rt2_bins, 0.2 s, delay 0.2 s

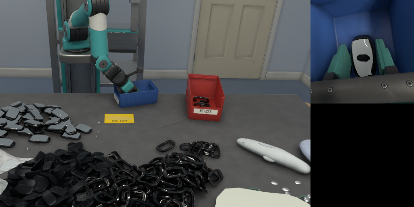R 471 198 31, -18 67 -73, 97 26 0, 45. Camera 1950 74 784, -87 13 -47, 11 99 6

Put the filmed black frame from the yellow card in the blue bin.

0 128 128 128 128 128 128 161
